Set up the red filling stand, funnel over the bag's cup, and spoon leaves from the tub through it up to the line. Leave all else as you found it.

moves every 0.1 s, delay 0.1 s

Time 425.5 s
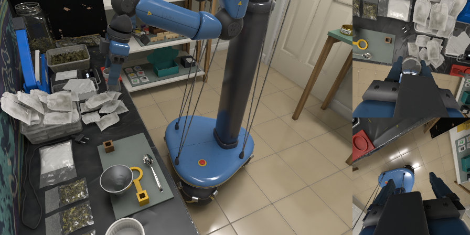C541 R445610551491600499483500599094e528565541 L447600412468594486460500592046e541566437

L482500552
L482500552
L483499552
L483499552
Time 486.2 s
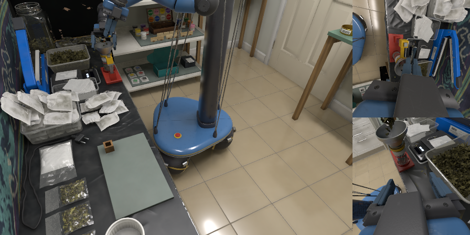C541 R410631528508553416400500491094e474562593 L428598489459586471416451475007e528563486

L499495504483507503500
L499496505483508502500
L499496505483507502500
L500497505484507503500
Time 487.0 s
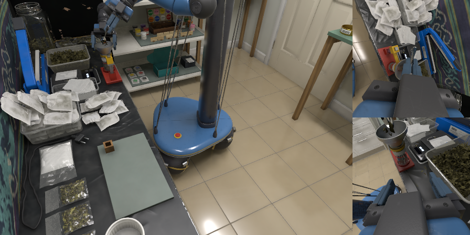C541 R410631528508553416400500491094e474562593 L428595492446565446419443514007e525563478

hold
hold
hold
hold
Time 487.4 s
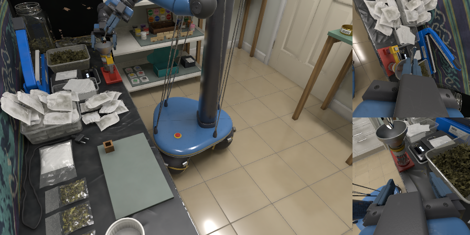C541 R410631528508553416400500491094e474562593 L428595492445564446419443514007e525563478

hold
hold
L498499499503497499500
L496498499506494499500
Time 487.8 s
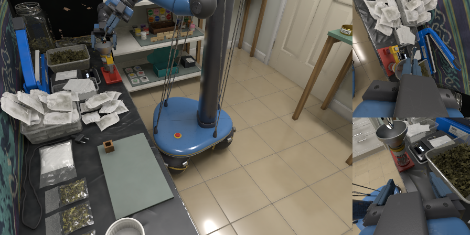C541 R410631528508553416400500491094e474562593 L428595492446565446419443513007e525563478

L493498499509491499500
L491497499511489498500
L490497499512488498500
L489497499513487498500
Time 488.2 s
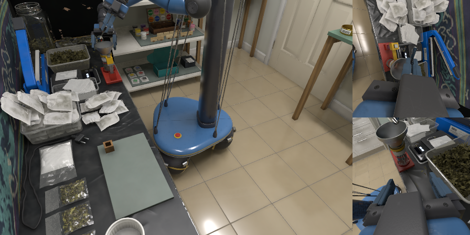C541 R410631528508553416400500491094e474562593 L424594492455573449417444493007e521565483

L489497499513487498500
L488498500513487498500
L483502503513486497500
L477506505512486495500
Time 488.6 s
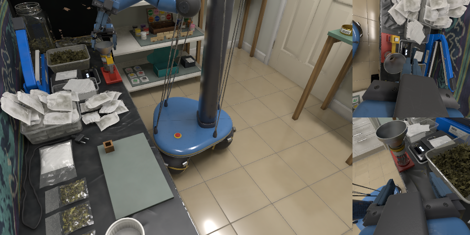C541 R410631528508553416400500491094e474562593 L419593491467584457420451466007e512566489

L473510507512487494500
L471512508512487494500
L470511507512487495500
L471511507512486495500
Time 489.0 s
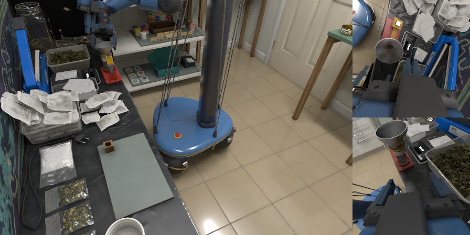C541 R410631528508553416400500491094e474562593 L407598495483593468426467442007e494565494

L471512508512486494500
L472514509511487494500
L474522509511488493500
L476531510510489492500
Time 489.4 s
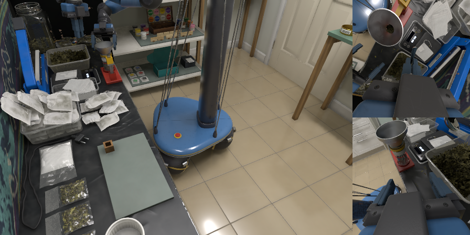C541 R410631528508553416400500491094e474562593 L394604498498598483437485423007e476561496

L479537511508491493500
L481539511506494495500
L483533512
L483525512502500502500
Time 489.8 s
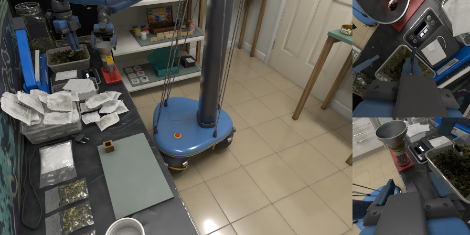C541 R410631528508553416400500491094e474562593 L386619502509599493446499416007e460553496

L482521512502500504500
L481518512503500506500
L481514512505501509500
L483511511507501511500
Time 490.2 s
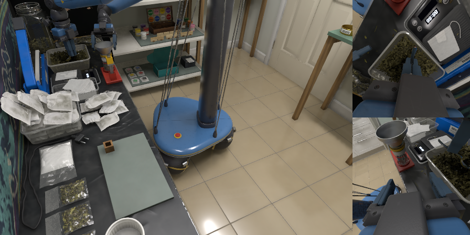C541 R410631528508553416400500491094e474562593 L377630508503600498447500416007e451547499

L488509508509500513500
L493507505510500515500
L496504503510500516500
L499502501510500516500
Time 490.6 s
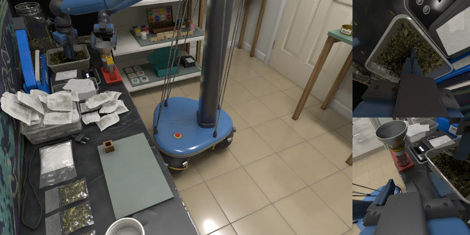C541 R410631528508553416400500491094e474562593 L372633511483598511446500416007e456551497

L501496499509500515500
L503489499508500513500
L505480497506500510500
L509472494504500506500
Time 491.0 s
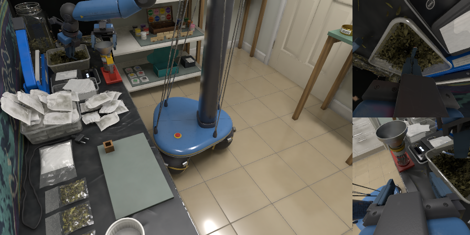C541 R410631528508553416400500491094e474562593 L373630511463590524446500416007e470559493

L517467491502501503500
L524465488501502501500
L532465486500503500500
L538466484499504499500
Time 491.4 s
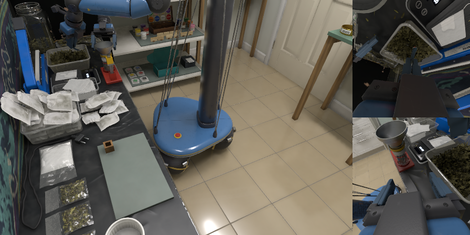C541 R410631528508553416400500491094e474562593 L381615506459587527445500417007e483563491

L543473483499506498500
L546480482499506498500
L548490483499506497500
L549497484498507497500
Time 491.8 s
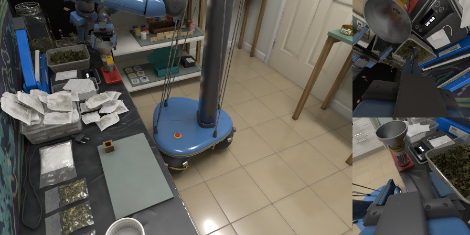C541 R410631528508553416400500491094e474562593 L400604499463588529438499421007e498566490

L550501483498507497500
L549502484498507497500
L544502486
L537502488498503499500
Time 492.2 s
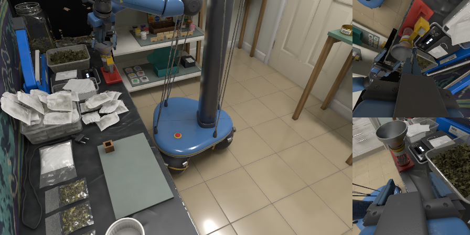C541 R410631528508553416400500491094e474562593 L421604492468590530431500428007e514566493

L525500491494504500500
L513498494489505501500
L504496496486506502500
L499495497484507502500
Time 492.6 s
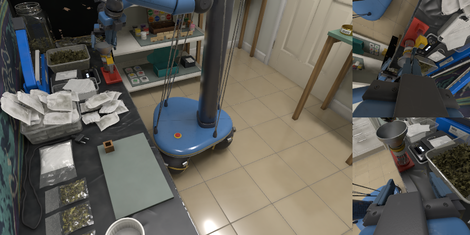C541 R410631528508553416400500491094e474562593 L430604488469593521426491433007e524564496

L497495498483507502500
L497494499483507503500
L498494500483507503500
L498494500483507503500
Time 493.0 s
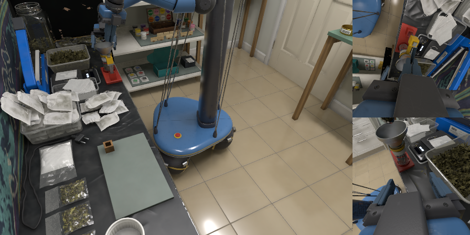C541 R410631528508553416400500491094e474562593 L429601488467594500421472446007e526564493

L498494501483507503500
L498494502483507503500
L498495502483507502500
L499495502483507502500
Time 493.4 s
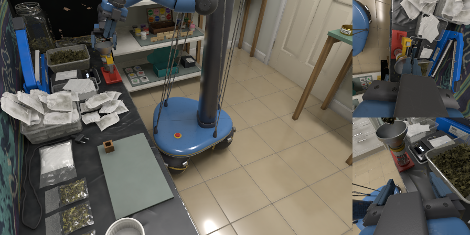C541 R410631528508553416400500491094e474562593 L428599488461590480417456464007e528563488

L499495503483508503500
L499495504483508503500
L499495505483507503500
L499496505483507503500
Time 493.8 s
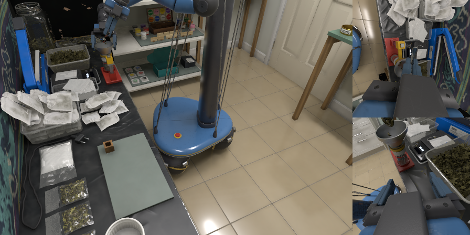C541 R410631528508553416400500491094e474562593 L428597489455582464416448484007e528563483

L499496505483507503500
L500496505484506502500
L500497504488505502500
L500499503492504501500
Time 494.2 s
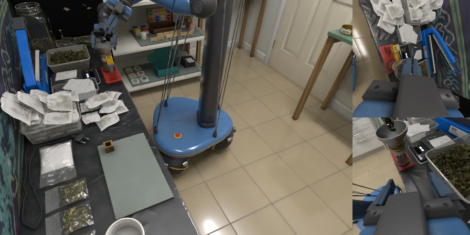C541 R410631528508553416400500491094e474562593 L428595492447567448418443509007e525563479

hold
hold
hold
hold
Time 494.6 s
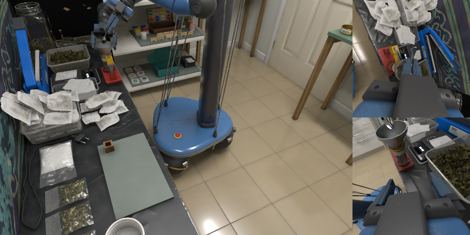C541 R410631528508553416400500491094e474562593 L428595492445565447419443514007e525563478

hold
hold
hold
R500499501
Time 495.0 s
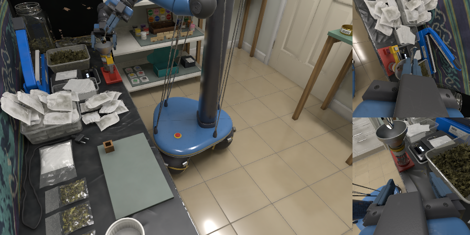C541 R410631528508553416400500491094e474562593 L428595492445565447419443514007e525563478

R501498506502503498500 L501499498503498500500
R503497512503507497500 L502498497506496500500
R505495521505511495500 L504498495510493500500
R506493528507514494500 L505498494513491500500
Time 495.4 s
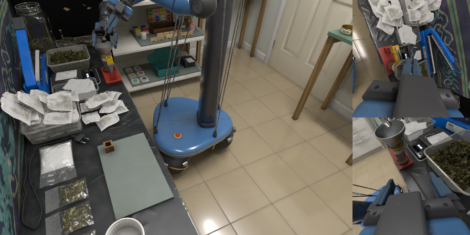C541 R411630532504556417400503498094e478563594 L428595491448568449418443507007e525563478

R506493530508515493500 L505498494514490500500
R506493531507516493500 L504498493515490499500
R506493531507516493500 L504500489516491498500
R506493531508516493500 L504502485516493498500
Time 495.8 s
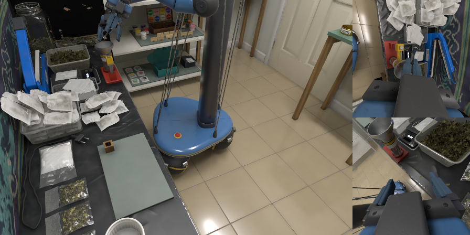C541 R413627546491565425403513522094e493566598 L430594488456579458419445482007e528563481

R506493532508516493500 L504504478517495497500
R507493532508516493500 L504506473517498495500
R507493532508515493500 L503507471517499495500
R506493532507515493500 L503507471517499495500
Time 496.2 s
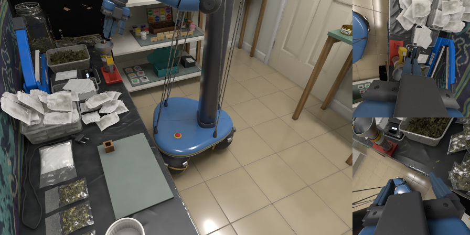C541 R416624560482575437414518547094e504566599 L432596478463590478417457464007e531563489

R506493532507516493500 L503508472518498495500
R507493532508516493500 L503509472518498495500
R507493532508516492500 L504510472517499495500
R507493532508516492500 L504510471517500495500
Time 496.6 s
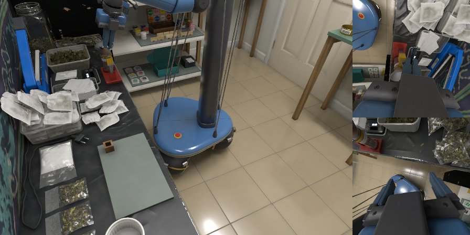C541 R419620574477584451430520568094e512565598 L433600466470595503416475453007e522564498

R508493532508516493500 L505513465516500496500
R509493532508515493500 L506517458514502496500
R508492532508515493500 L506519454511503498500
R508492532508516493500 L506519453508504499500
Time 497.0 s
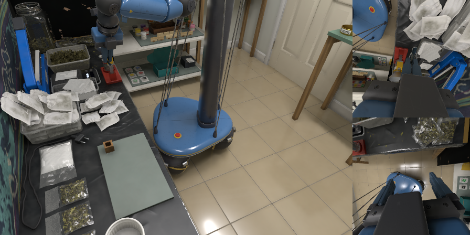C541 R423617589476591467451518585094e516565596 L435607449476593526413491451007e507566491

R509493533508516492500 L506520453507504500500
R509493533508516492500 L506520453507504500500
R508492533508516493500 L506520454507504500500
R509492533508515493500 L505519457506504500500
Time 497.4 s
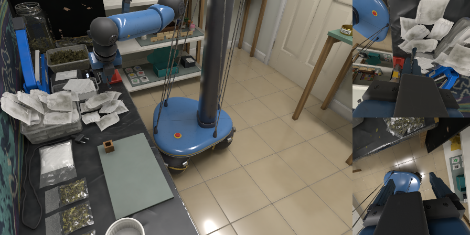C541 R427613603480597483475512596094e516565595 L438615429477589539410497456007e496564475

R509492532508515492500 L504515467504503500500
R508492529508514493500 L503509479503502499500
R506494524506511495500 L502504490501501499500
R505496517504508496500
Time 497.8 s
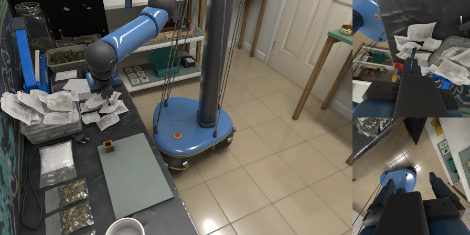C541 R431610616488599498498502600094e513565594 L439621416479586546409500459007e489559459

R503498509
hold
hold
hold
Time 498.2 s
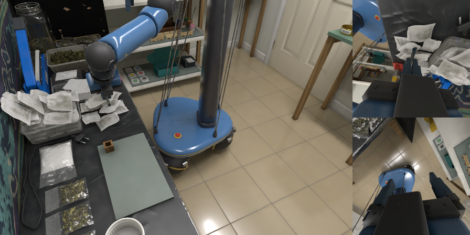C541 R432609620491600501503500600094e512565595 L439621416480587546409500459007e489558458

hold
hold
B498502500
B495507500
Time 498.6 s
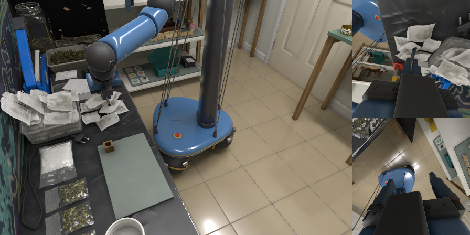C541 R432609619491600501503500600094e512565595 L439621416480587546409500459007e489558458

B492514500
B489520500
B485525500
B482529500
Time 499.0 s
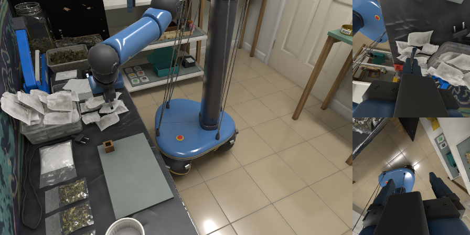C541 R436610614491600500503500600094e515565590 L443621410480587545409500459007e492558453

B480532500
B479535500
B478538500
B477539500
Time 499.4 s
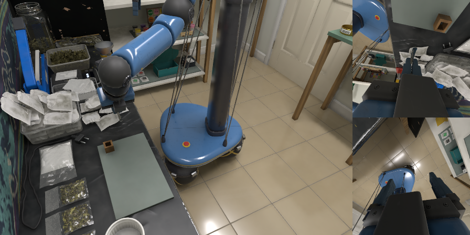C541 R445609601491600501503500600094e525565576 L452621397480587546409500459007e502558440

B476540500
B475540500
B476539500
B477537500
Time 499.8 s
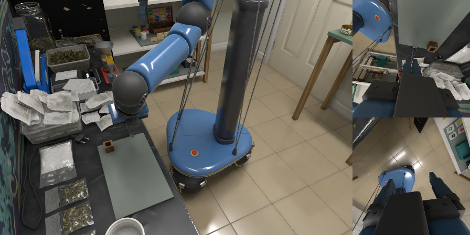C541 R458609582491600501503500600094e536565559 L465621378480587546409500459007e513558423

B479534500
B481531500
L499500501 B484527501
B486523501
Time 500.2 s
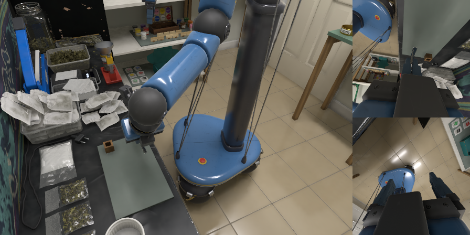C541 R468609567491600501503500600094e547565544 L475621364479587546409500459007e524558408

B489518500
B492513499
B496508500
hold
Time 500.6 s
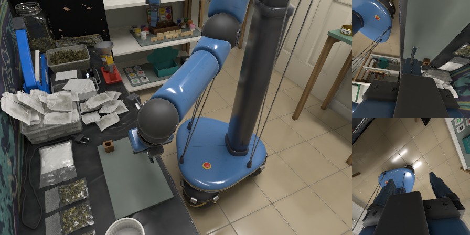C541 R473609560491600501503499600094e552565536 L480621356479586546409500459007e529558400

hold
hold
hold
hold
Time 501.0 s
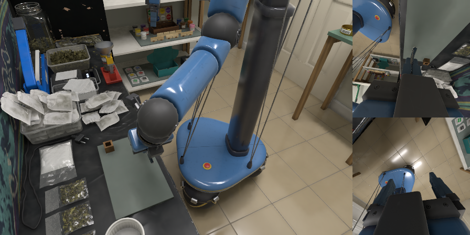C541 R472609561491600501503500600094e552565536 L480621357480587546409500459007e530558399

hold
L501509498
L501518498
L501528497
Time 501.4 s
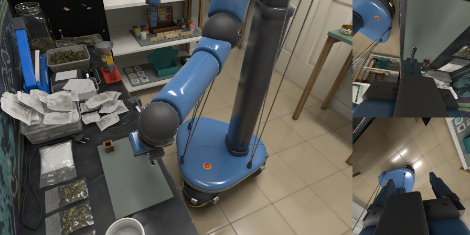C541 R472609560491600501503500600094e552565536 L481624356480586546409500459007e529558399

L502534495
L502533495
L502528496
L502519498
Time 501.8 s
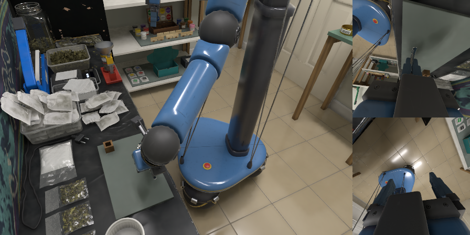C541 R472609560491600501503500600094e552565536 L481637355480586546409500459007e527555393

L501510500
L500503500
hold
L500500500
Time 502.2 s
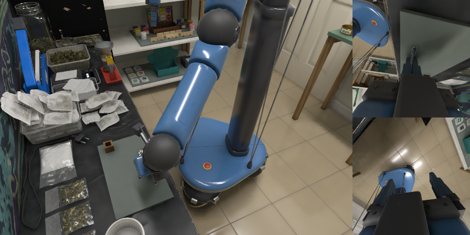C541 R472609560491600501503500600094e552565536 L481642354480587546409500459007e525553390

hold
hold
L500499500500500500523
hold
hold
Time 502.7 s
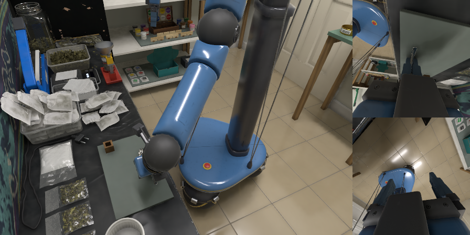C541 R472609560491600501503500600094e552565536 L481642354480587546409500459007e525553390

hold
hold
hold
L500499500
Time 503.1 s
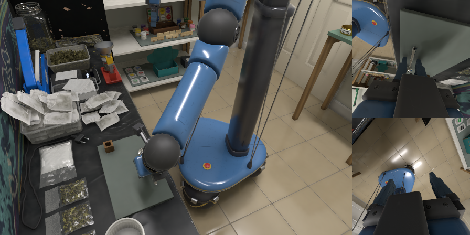C541 R472609560491600501503500600094e552565536 L481642354480587546409500459030e525553390

L500490500
L501480501500500500518
L506470503
L513463506500500500537
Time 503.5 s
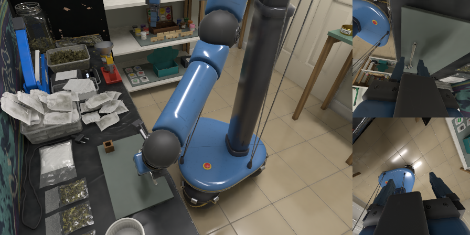C541 R472609560491600501503500600094e552565536 L481638354480587546409500459044e527555393

L520459509
L524459511501500500533
L520467509
L514478506
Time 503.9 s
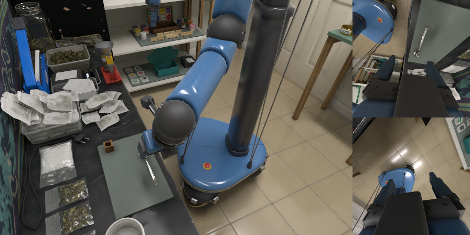C541 R472609560491600501503500600094e552565536 L489621357479587545409500459090e534560403

L507488503
hold
hold
hold
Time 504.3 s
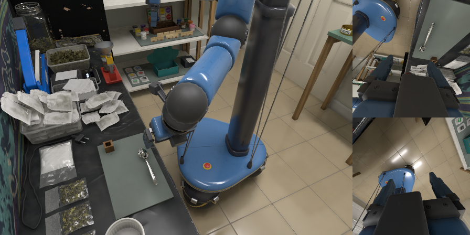C541 R472609560491600501503500600094e552565536 L493615359479587546409500459094e536562406

hold
hold
hold
hold
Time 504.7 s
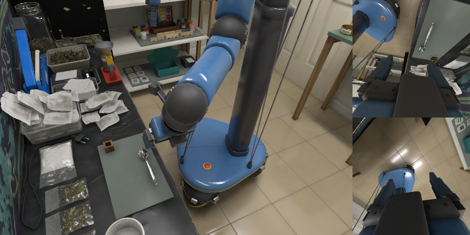C541 R472609560491600501503500600094e552565536 L493615359480586546409500459094e536562406

hold
hold
hold
hold
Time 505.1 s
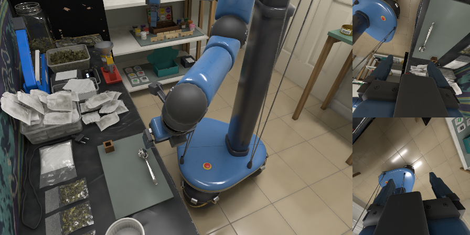C541 R472609560491600501503500600094e552565536 L493615359480586546409500459094e536562406

done
